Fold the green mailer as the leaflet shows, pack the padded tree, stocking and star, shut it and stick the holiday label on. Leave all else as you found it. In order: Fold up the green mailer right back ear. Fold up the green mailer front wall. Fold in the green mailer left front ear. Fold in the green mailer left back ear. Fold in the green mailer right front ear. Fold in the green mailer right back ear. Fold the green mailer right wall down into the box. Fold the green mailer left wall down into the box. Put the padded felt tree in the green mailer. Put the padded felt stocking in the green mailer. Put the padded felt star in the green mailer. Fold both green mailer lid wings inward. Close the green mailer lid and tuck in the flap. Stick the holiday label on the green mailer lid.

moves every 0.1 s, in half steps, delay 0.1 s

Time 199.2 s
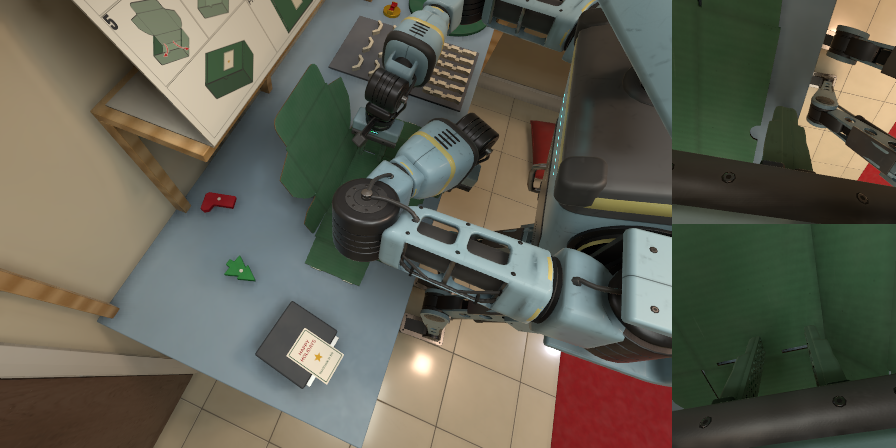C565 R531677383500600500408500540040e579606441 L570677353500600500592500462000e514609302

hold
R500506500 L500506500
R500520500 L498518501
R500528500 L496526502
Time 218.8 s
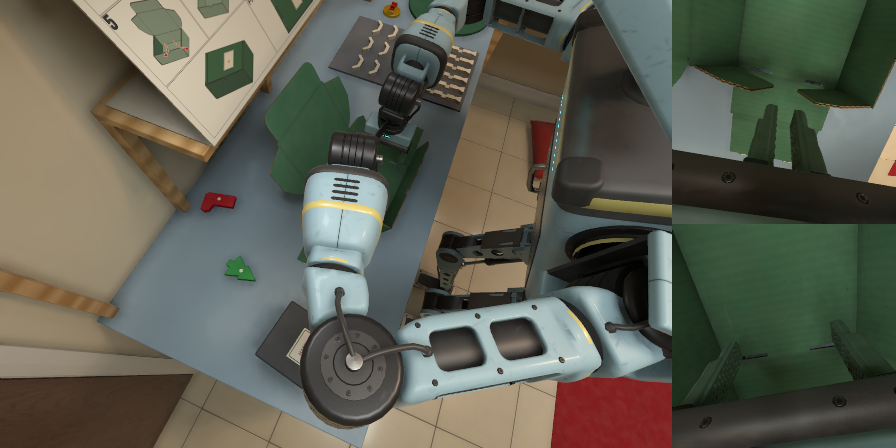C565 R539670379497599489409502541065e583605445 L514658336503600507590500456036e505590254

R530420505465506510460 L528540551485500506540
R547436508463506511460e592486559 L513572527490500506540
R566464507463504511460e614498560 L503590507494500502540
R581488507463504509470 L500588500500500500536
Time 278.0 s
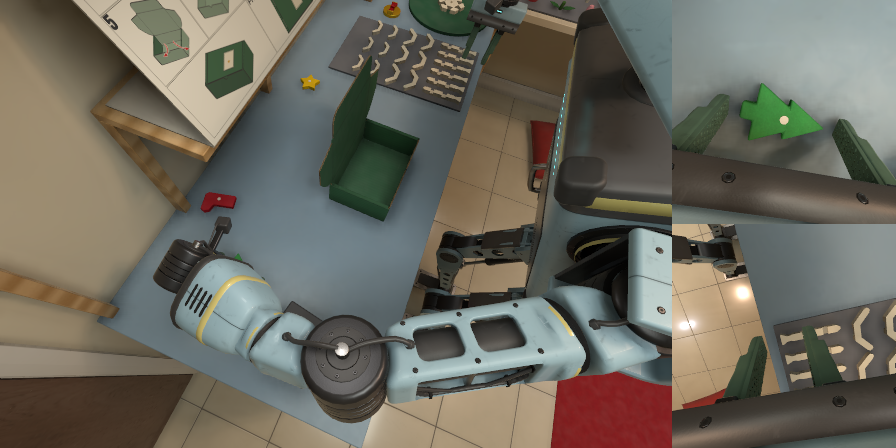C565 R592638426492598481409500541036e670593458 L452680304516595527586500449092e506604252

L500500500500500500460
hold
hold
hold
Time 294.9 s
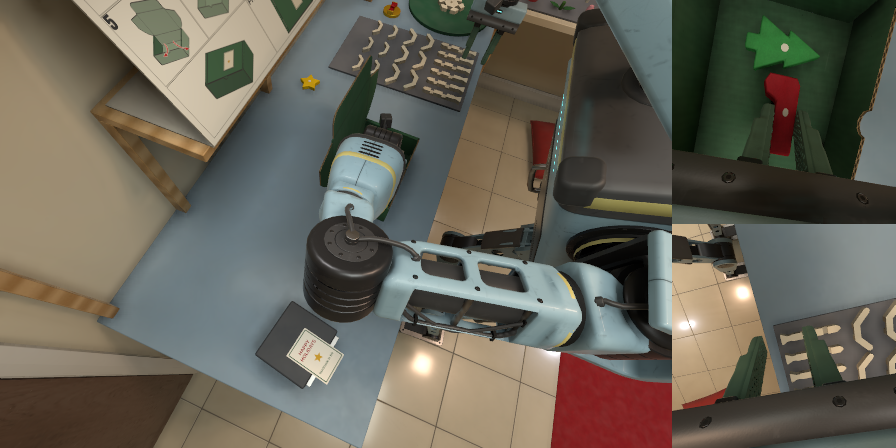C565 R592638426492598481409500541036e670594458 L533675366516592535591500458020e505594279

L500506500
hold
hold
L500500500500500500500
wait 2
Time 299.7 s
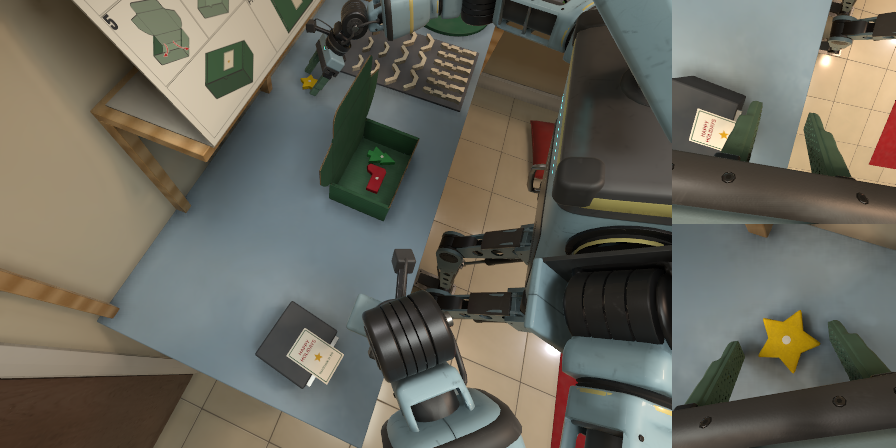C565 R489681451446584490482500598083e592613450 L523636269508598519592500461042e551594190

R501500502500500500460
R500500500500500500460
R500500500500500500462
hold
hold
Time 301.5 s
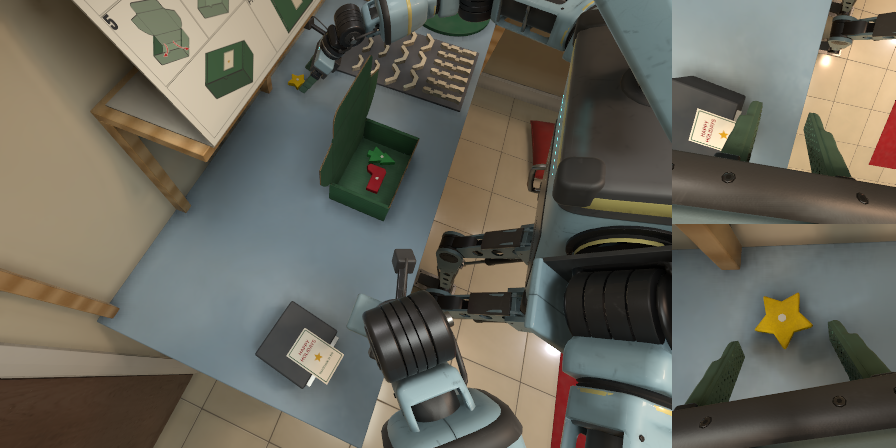C565 R484679452447584512522500598083e587610447 L523636269508598519592500461042e551594190

R478518505500512500500
R478522505
R486514502
R494504500
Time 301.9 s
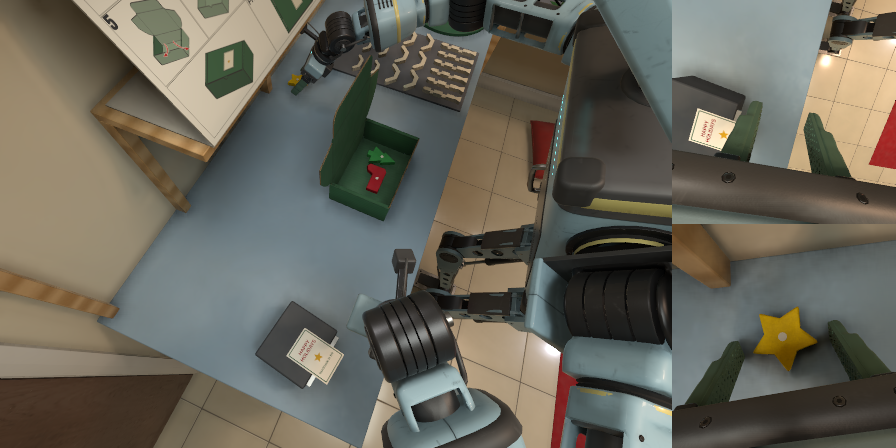C565 R480682453448584515527500596083e582612443 L523636269508598519592500461042e551594190

hold
hold
R498504501500500500461
R498502501
hold
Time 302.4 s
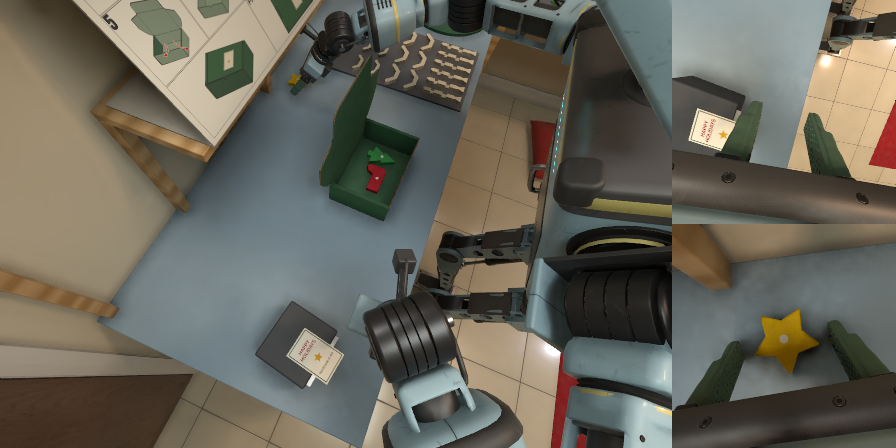C565 R480682452448584515527500596068e582612443 L523636269508598519592500461042e551594190

hold
hold
hold
hold
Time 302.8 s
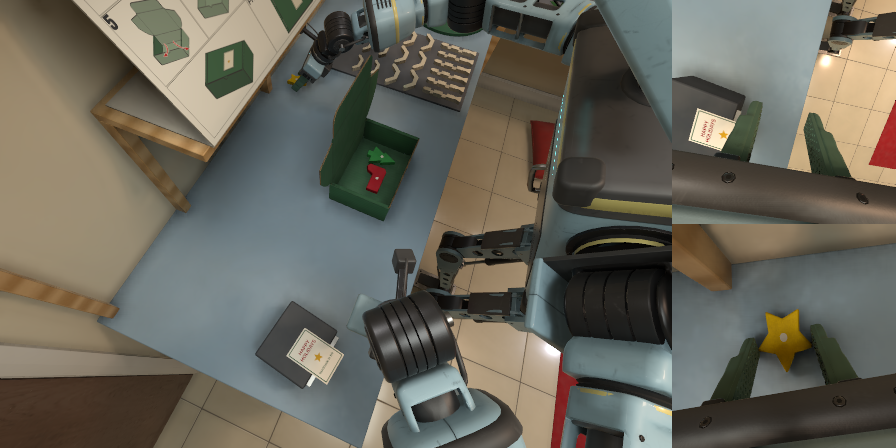C565 R480682453448584515527500596048e582612443 L523636269508598519592500461042e551594190

hold
hold
hold
R509472501
R520444502
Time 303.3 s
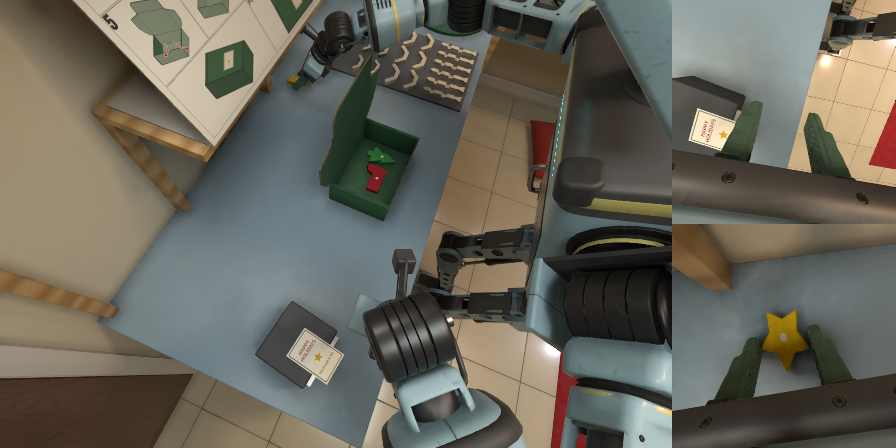C565 R480682452448584515527500596046e583611444 L523636269508598519592500461042e551595190

R532434508500498500500
R541450511501496497500
R530470509
hold
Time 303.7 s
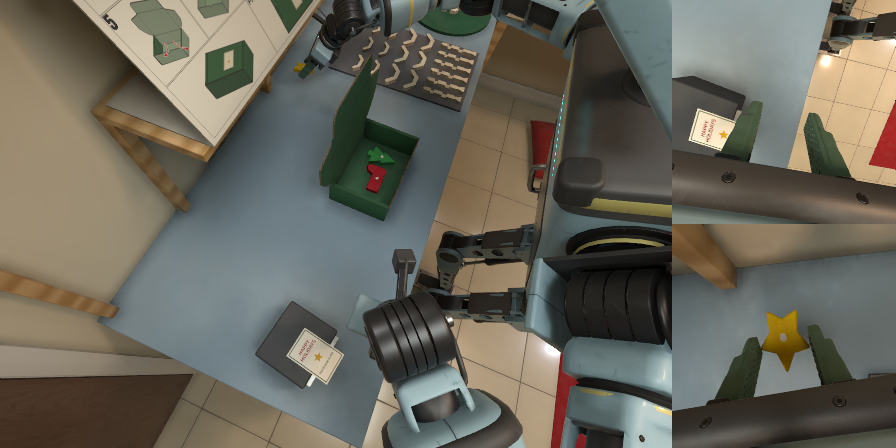C565 R488669454448584515526499597046e591605451 L523636269508598519592500461042e551594190

hold
hold
hold
hold
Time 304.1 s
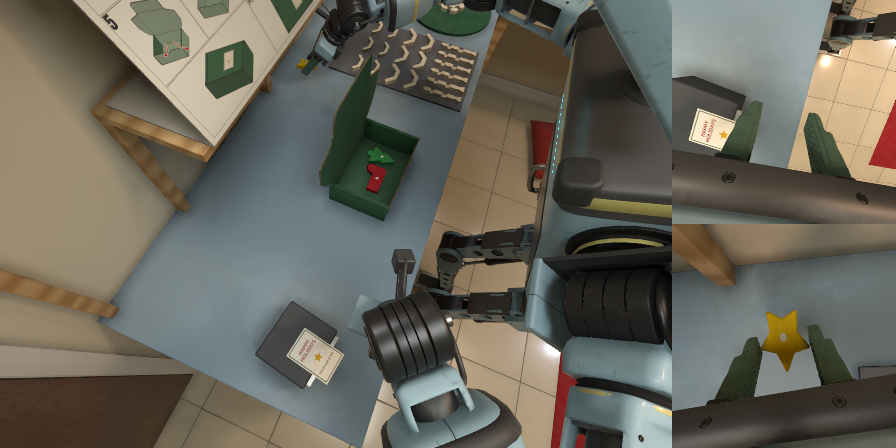C565 R488669454448584514526499597046e591605451 L523636269508598519592500461042e551594190

R526484511501490497500
R552468520501482493500e548472532
R572458522501476493500
R581460512501474491500
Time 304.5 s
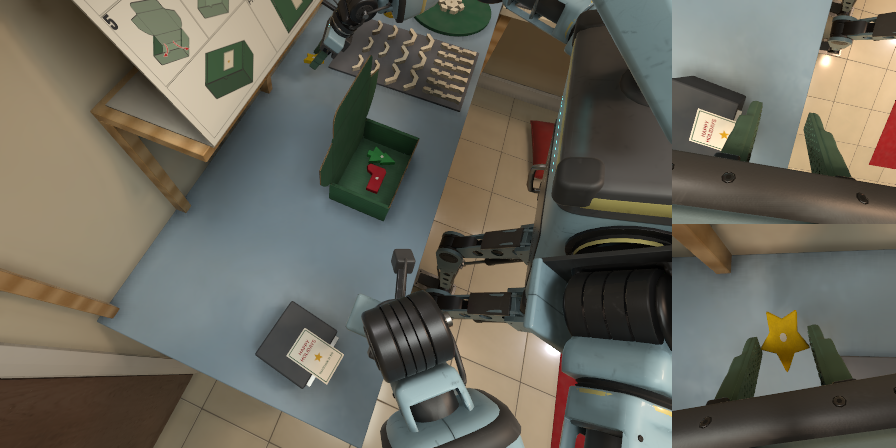C565 R499662458450586508512497599046e600601457 L523636269508598519592500461042e551594190

R588464493501472491500
R592468470501470491500
R589478449501468491500
R585488434501468491500
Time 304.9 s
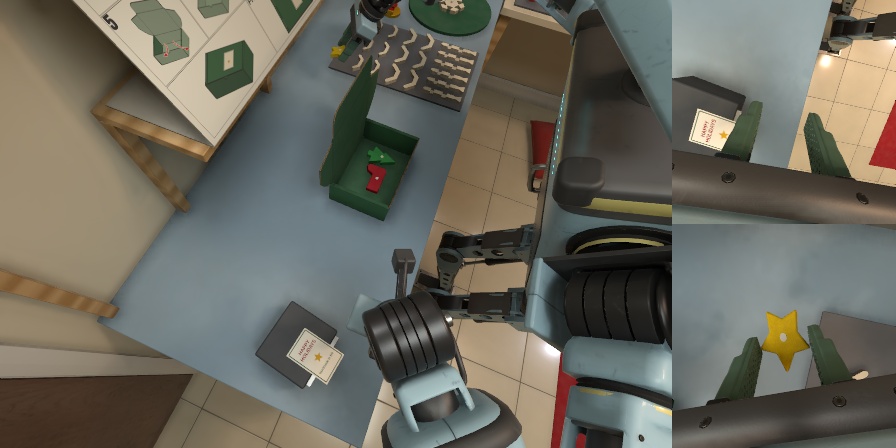C565 R519656450455589498489497599046e616597463 L523636269508598519592500461042e551594190

R583492428501468493500e559488512
R585492428500468494500e556488509
R585494428498468494500e560494508
R585496428498468494500e552498504
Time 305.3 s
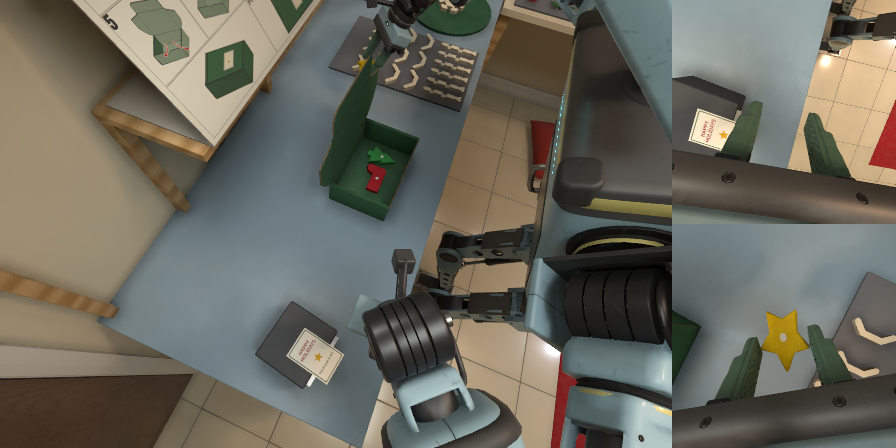C565 R534655436459591489469497595046e629595465 L523636269508598519592500461042e551594190

R575494421498468496500e542500502
R560494410497468497500e520500500
R531490398497468499500e482496499
R509494392497468499500e448500496
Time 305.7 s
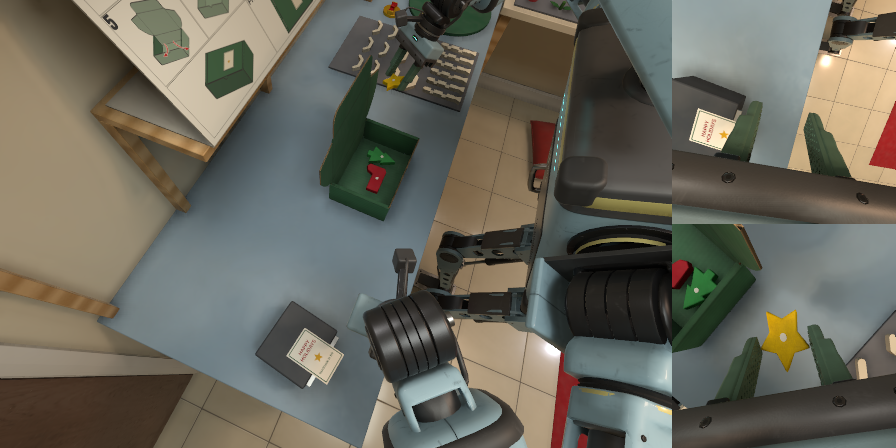C565 R547653417465591479448499585046e633595465 L523636269508598519592500461042e551594190

R487490391496468500500e423498491
R475492393496468500500e413498489
R465490395496468502500e403500480
R459490398494468502500e402500474
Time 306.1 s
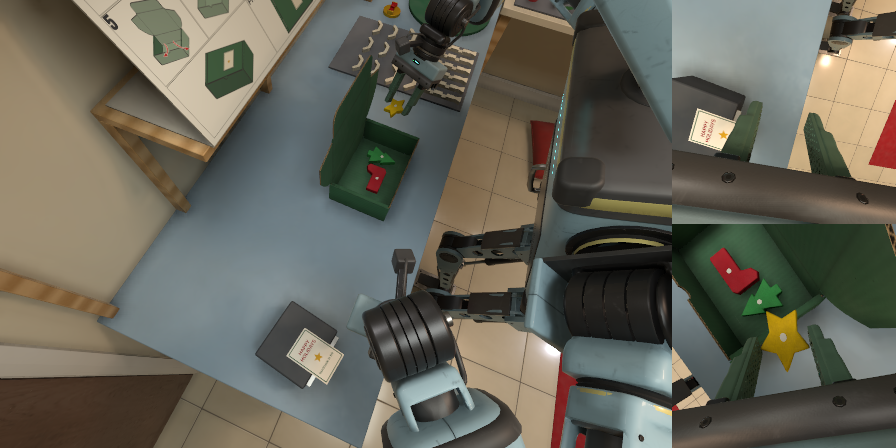C565 R542651394470590469429500570046e615595463 L523636269508598519592500461042e551594190

R457496399493468503500e404504467
R456500399493468505500e408508461
R456504401494470507500e412512455
R457514403494472507500e416518449
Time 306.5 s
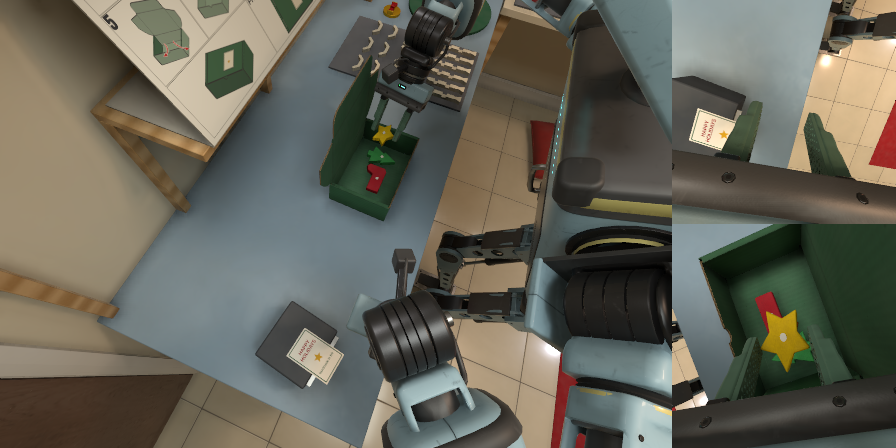C565 R533651372476588459414501551046e594596454 L523636269508598519592500461042e551594190

R460538415495482504500e426530449
R462558429496492502500e438538450
R468582450498498501500e456548458
R478592468e473552466
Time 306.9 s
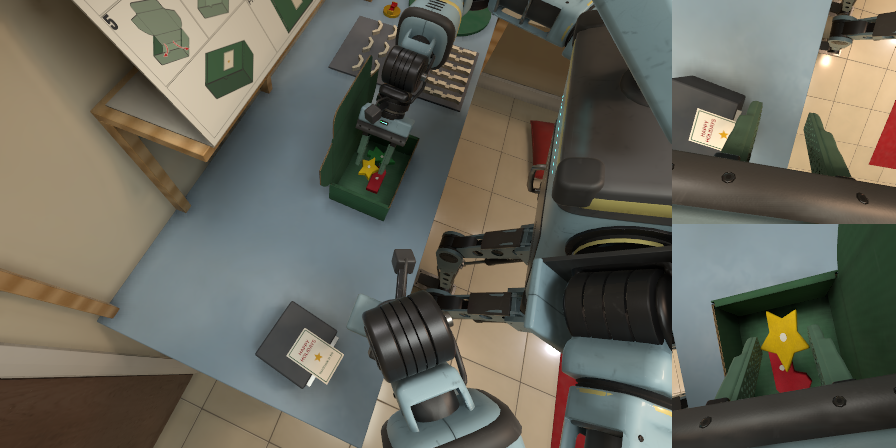C565 R525663357479587455410501543046e580604443 L523636269508598519592500461042e551595190

R489580485e486542478
R497562497
R499542503
R500532500
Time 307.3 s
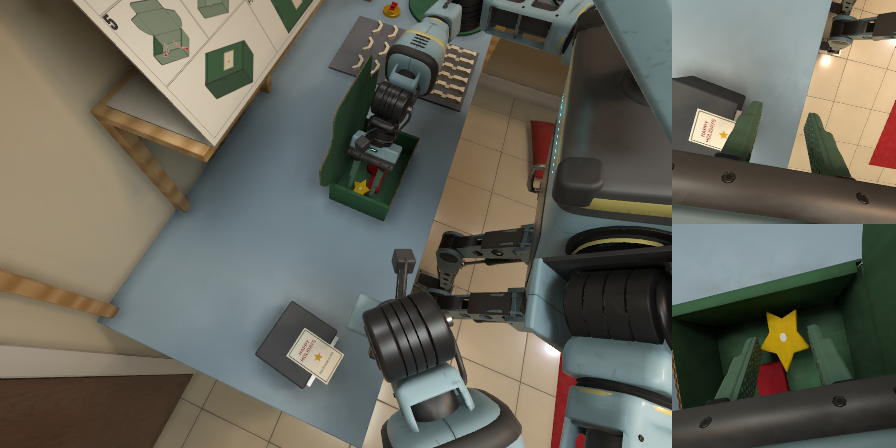C565 R523677355479587455410501543046e579612440 L523636269508598519592500461042e551595190

R500518500
hold
hold
hold
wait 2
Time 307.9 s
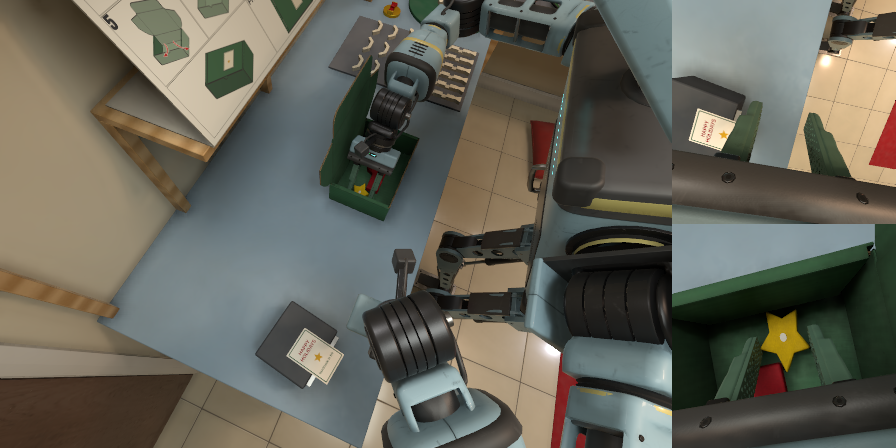C565 R523680355479587455410500543046e579613440 L523636269508598519592500461042e551594190

R498500501
hold
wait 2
R501502502500500500520 L487488542498500501500
R502506504 L475474584494502502500
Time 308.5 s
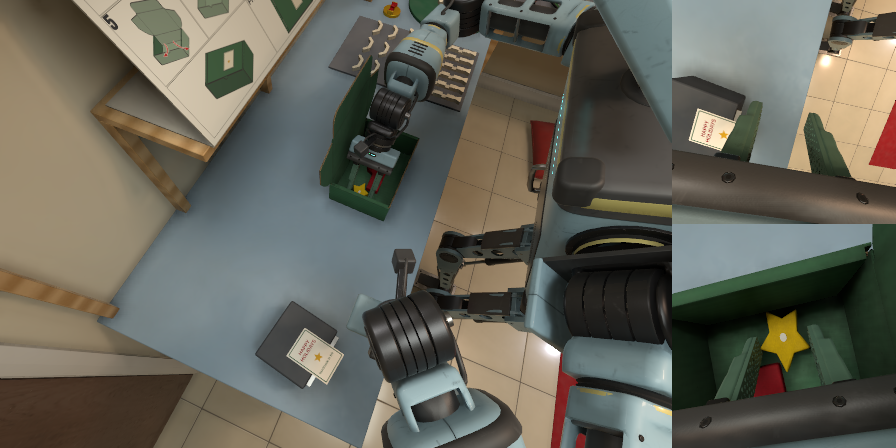C565 R523680355478587455410500543050e579613440 L522635272508598519592500461042e547592192

L470468604493502503500
R500496506 L470470604493502503500
R510458520 L473470600495502504500e417436598
R519420535 L473470600495500504500e430440601
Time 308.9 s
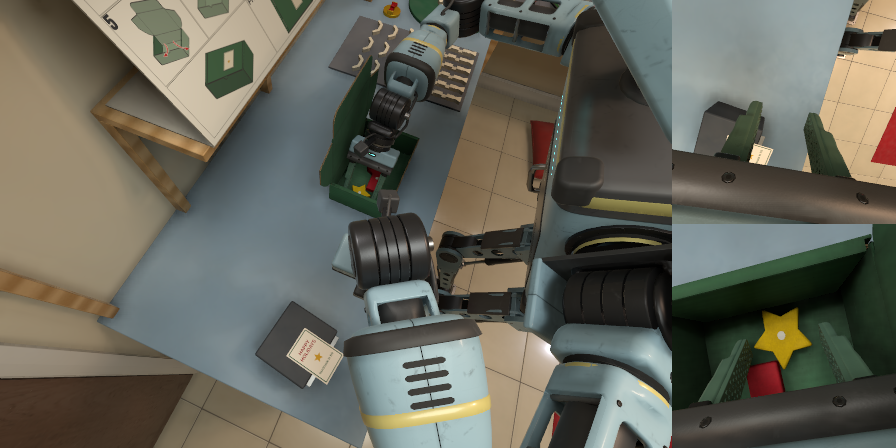C565 R523679356479587455410500543066e580611442 L516629292507599513592499460042e526577212

R523400538504500498500 L472470603495500504500e440446605
R524398531507500497500 L472474603494502502500e449456606
R531404537513500495500 L469478602494502502500e458462611
R540412553518500490500 L469480602495502504500e467470612
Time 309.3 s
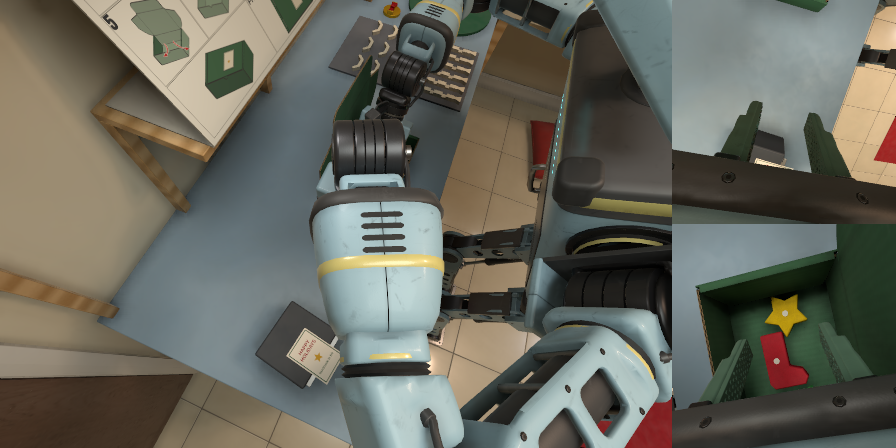C565 R528658364479588458410500544066e586597448 L510623314505600509591499459042e514567236

R547420565520500490500 L470490604495502504500e474478613
R552428572521500489500 L467502603494502502500e480488613
R551432576521500489500 L465514602
R550436579521500489500 L468524594
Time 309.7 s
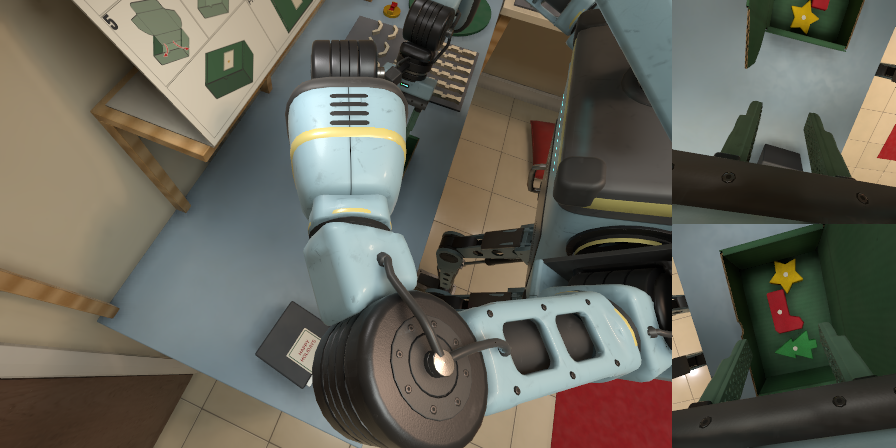C565 R540639380487596474410499544066e595585454 L502623339503600504591499458042e509564261

R544436584521500489500 L479518559
R530438587521500489500
R493450586521500489500e515468500
R453466578520500490500e483474485
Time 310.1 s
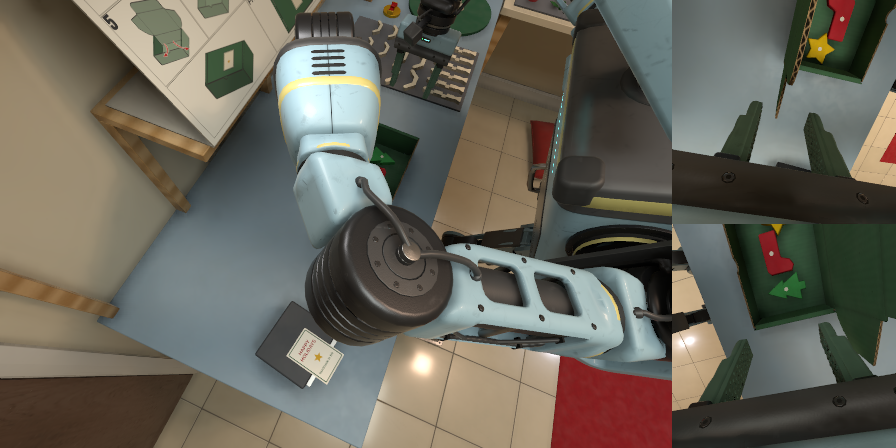C565 R546627396493599487410499544066e604578457 L500625347503600504591499458042e509566268

R419490560514500492500e457484475 L497502499
R408508543508500494500
R438506524
R477500507
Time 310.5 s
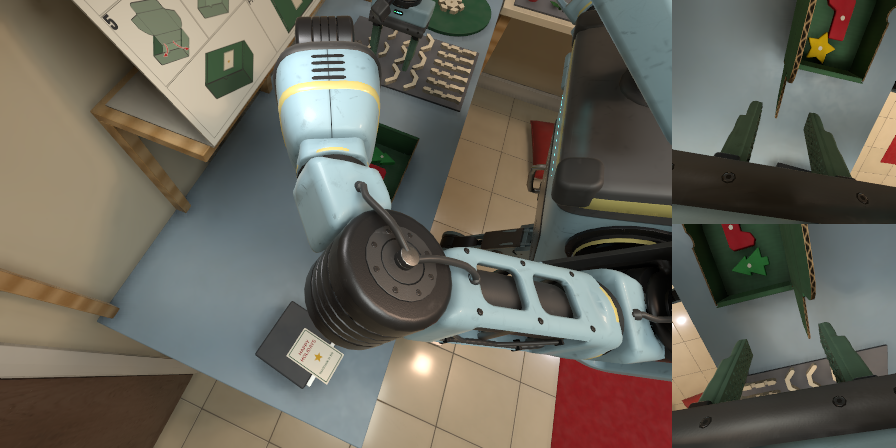C565 R530625408498600495410501543066e595576452 L499625347503600505591500458042e508566268

hold
hold
hold
hold
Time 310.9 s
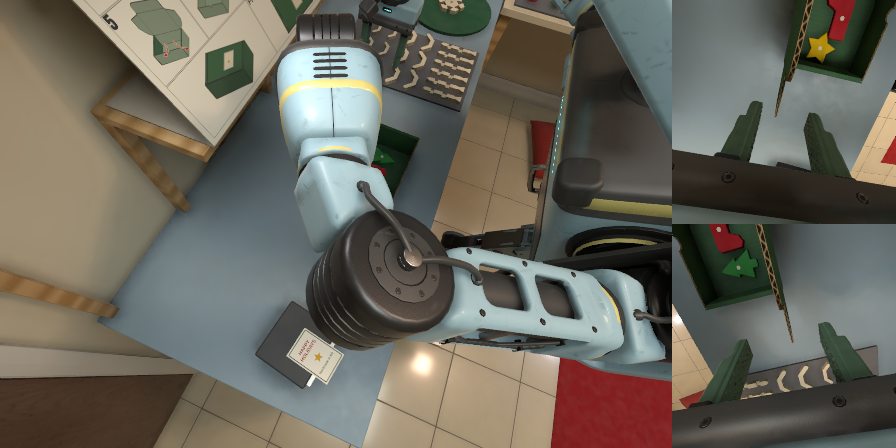C565 R530625408498600495410500543066e595576452 L500625347503600505591500458042e508566268

R497500499
L498500501
hold
R498502501
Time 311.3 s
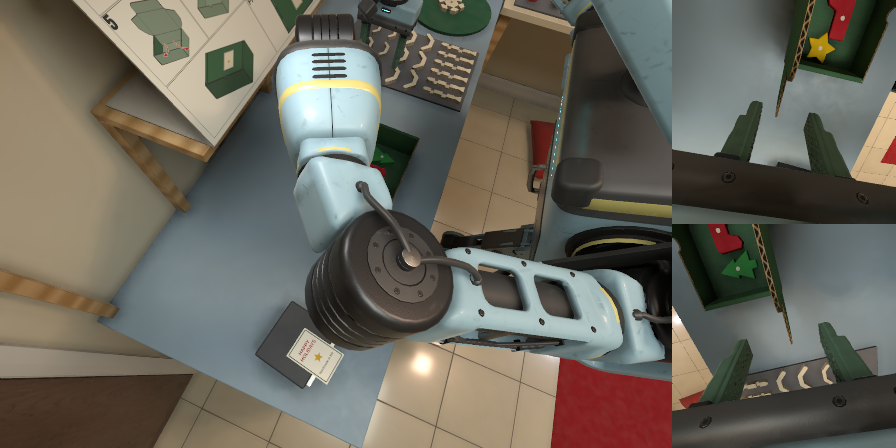C565 R529625408498600496410500544066e595576452 L499625347503600505591500458042e508567268

hold
hold
L499500498
R496500500 L496500500 B498500500
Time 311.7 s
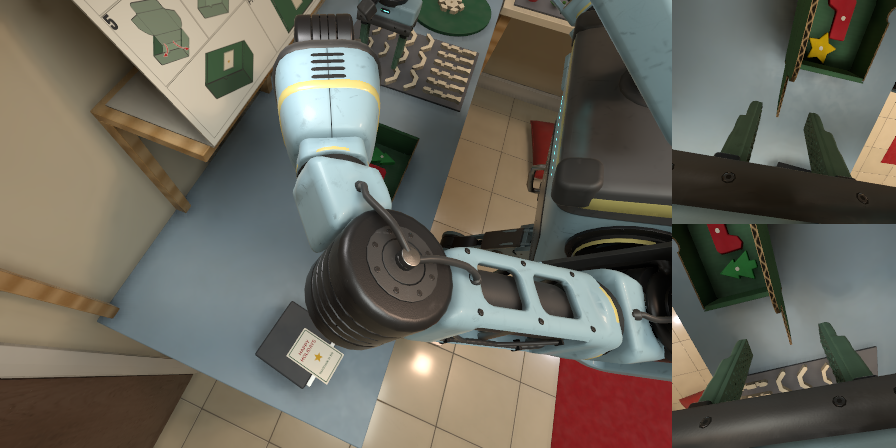C565 R529626408498600495410500544066e594576452 L499625347503600505591500458042e508567268

R492500501 L492500501 B496500499
R487498501 L490500502 B494499499
R486498502 L487500501 B493499499
R481500501500498500500 L481500501501498502500 B491499498
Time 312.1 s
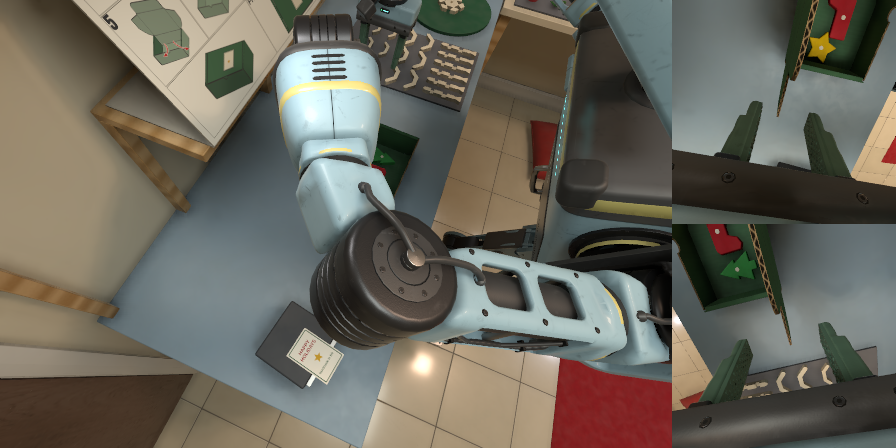C565 R529625408498600495410500544066e595576450 L499625347503600505591500458042e510567268

R477500503 L477500503 B489499498
R473500503 L477500501500498500500 B488498498
R473500503 L475498502 B487498497
R469500504500498500500 L471500504 B485498497
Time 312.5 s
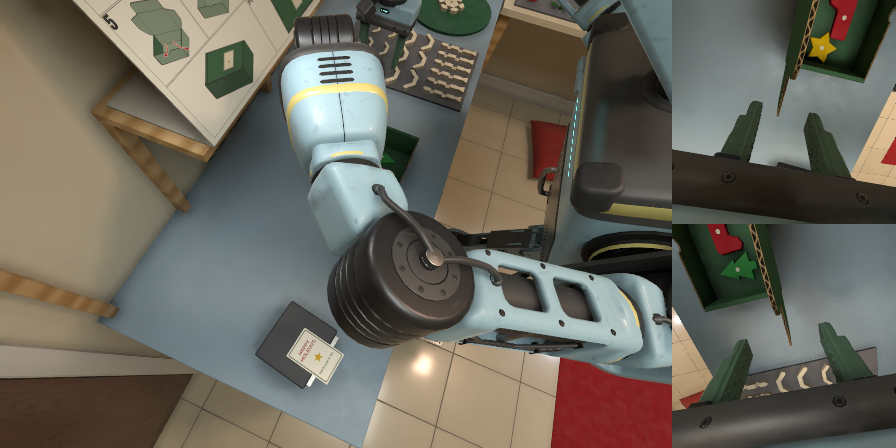C565 R529626408498600495410500544066e597577447 L499625347502600505591500458042e515568269

R467500505 L469500505 B484498497
R467500504 L470500502 B484498497
R467500504 L469500503500498500500 B485499497
R465500505500498500500 L467502504e502500510 B484498497
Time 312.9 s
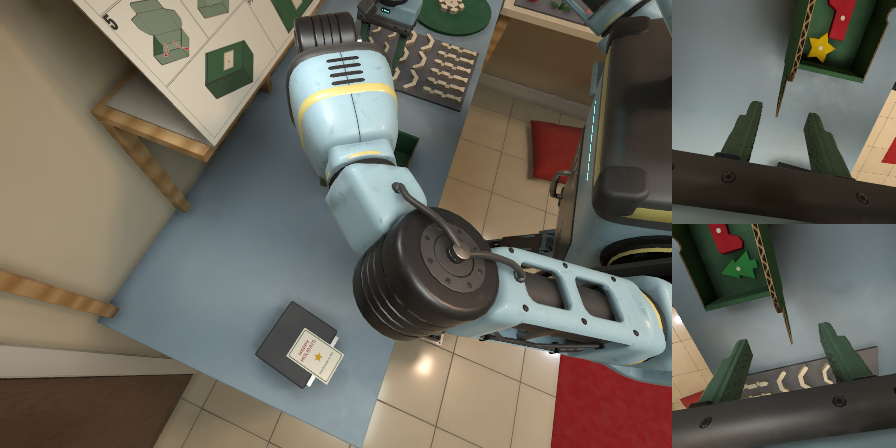C565 R529626408498600495410500544066e600577441 L499625347503600505591499458042e520570271

R464500503 L467500504 B484498497
R469500503 L471498504 B485498497
R471500504 L473500503500498500500 B486498497
R469500503 L472502502 B486498498
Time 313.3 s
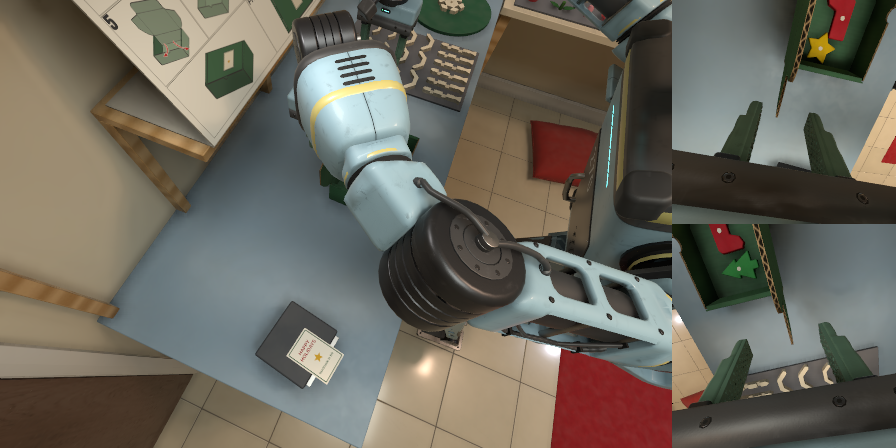C565 R529625408498600495410500544066e602577436 L499625347503600505591499458042e527570273

R471502504500498500500 L475502503 B487499498
R477500502 L479500503 B489499498
R479500503 L481500502 B490499498
R482500504 L481502502501498502500 B492499498
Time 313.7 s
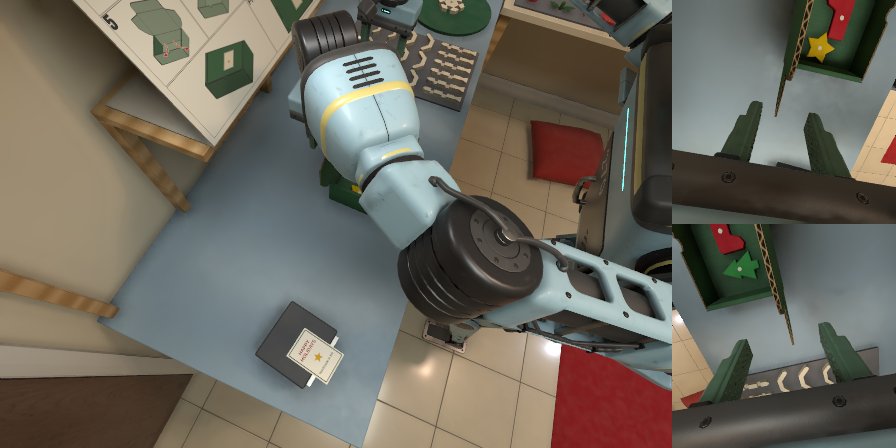C565 R529625408498600495410501543066e604578430 L500625346503600505591499458042e531572275

R487500501 L486500502 B494499499
R489500501 L492500502500500500500 B496499499
L494500501 B497500500
L498500501
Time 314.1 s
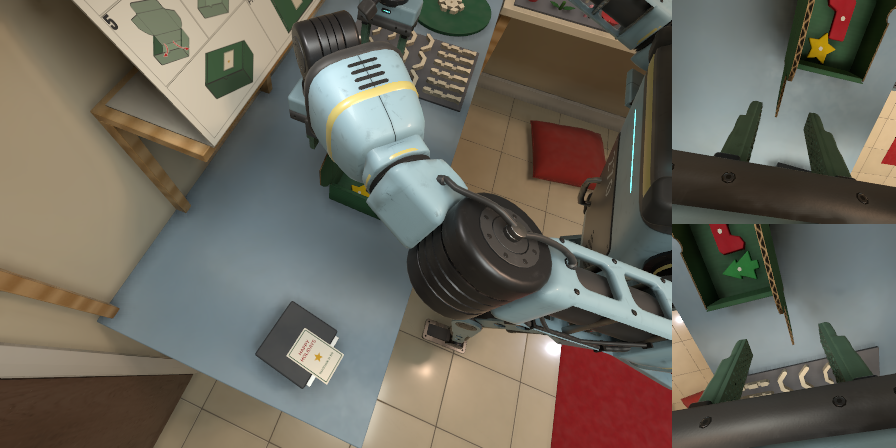C565 R529626408498600495410501544066e605578428 L499625346502600505591500458042e533572275

hold
hold
hold
hold
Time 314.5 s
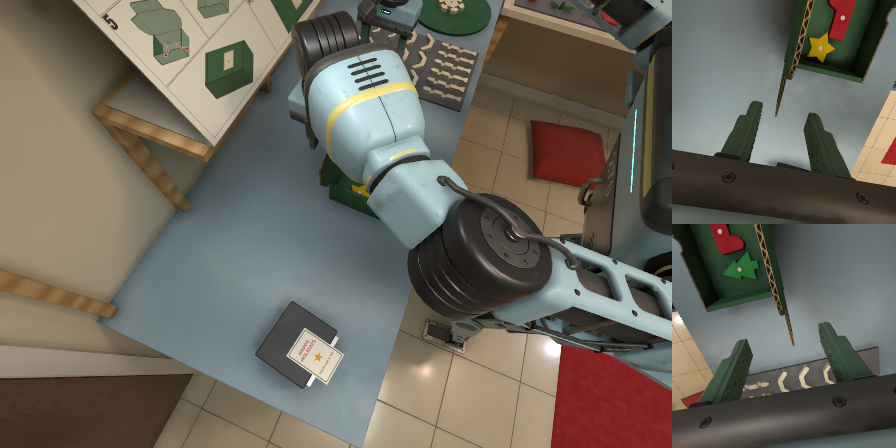C565 R529626408498600495410500544066e605578428 L499625346502600505591500458042e533572275

hold
R500526500500500500478 L499526503
R497554499499500498500 L499554507499500498500
R496568500 L498568510
R496560500497498499500 L498560510499500498500
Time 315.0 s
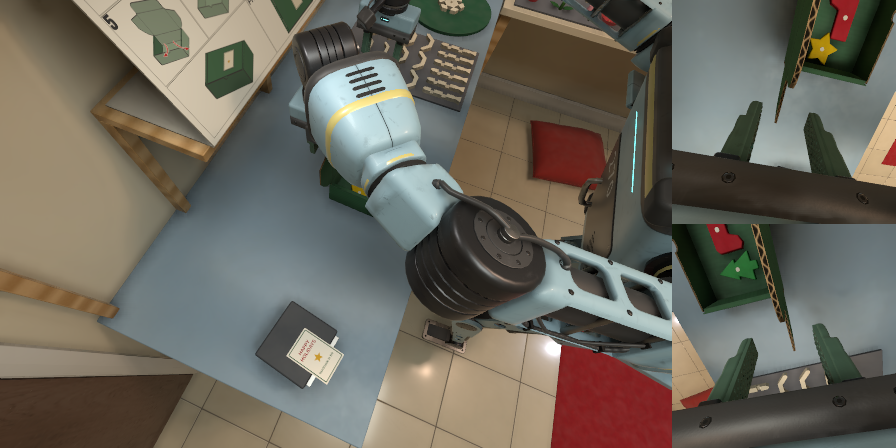C565 R529633408499600495410501544044e604583428 L499632347503600504591499458042e533577277

R497536499 L500536504
R500510500500500500500 L501512502
hold
hold
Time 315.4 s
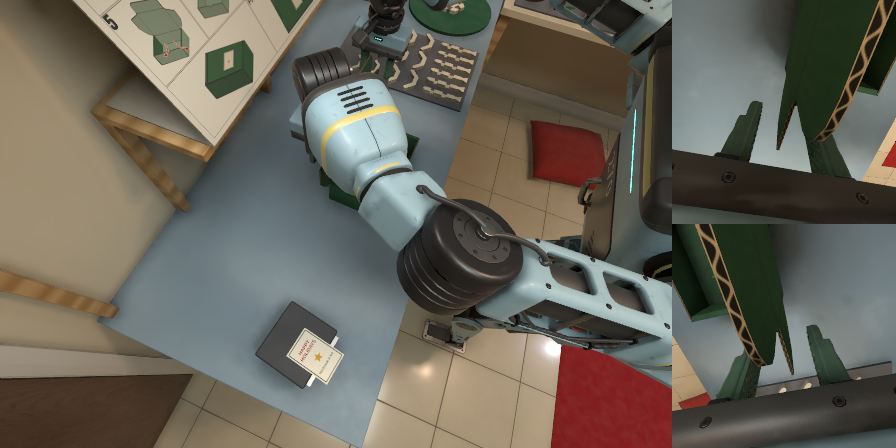C565 R529639408499600494410502543044e604585429 L499639348504600504591498458042e532579278

hold
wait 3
R501500502
hold
hold
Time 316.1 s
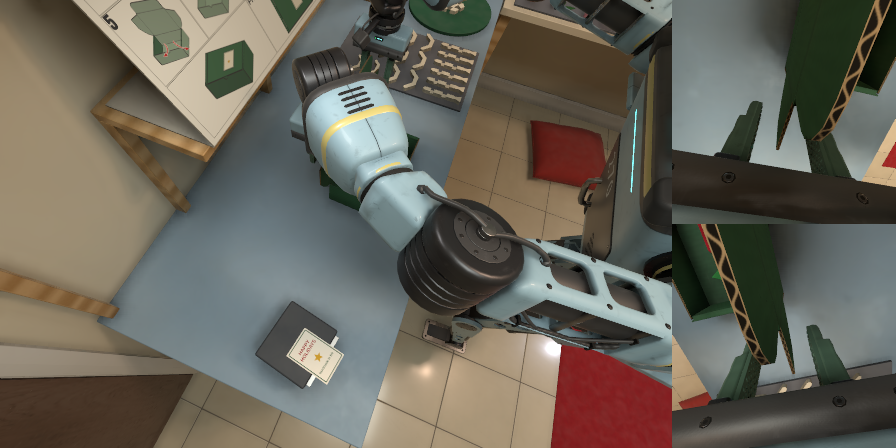C565 R529639408499600494410502543044e604585429 L499639348504600504591498458042e532579278

hold
R500500500500500500460 L500500500500500500460
R500500500500500500460 L500500500500500500460
R500500500500500500460 L500500500500500500460
L500500500500500500473
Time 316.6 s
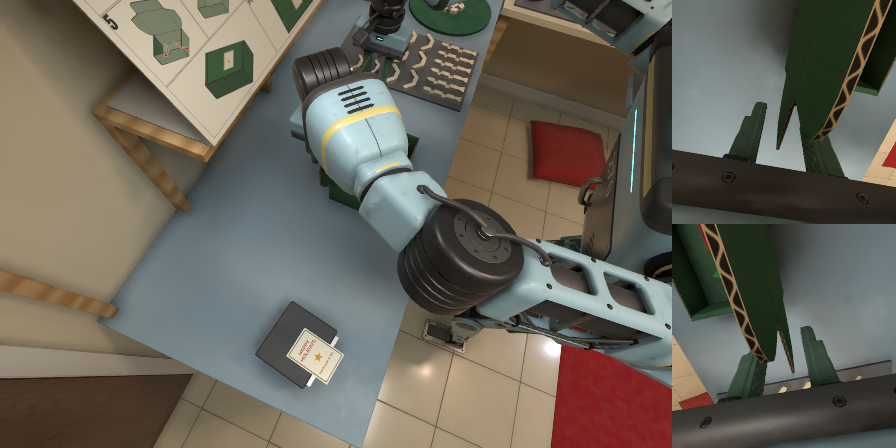C565 R529639408499600494410502543011e604585429 L499639348504600504591498458012e532579278

hold
hold
R503500497501510502500 L504500498501488502500
R510500493503530505500 L509500496502468504500
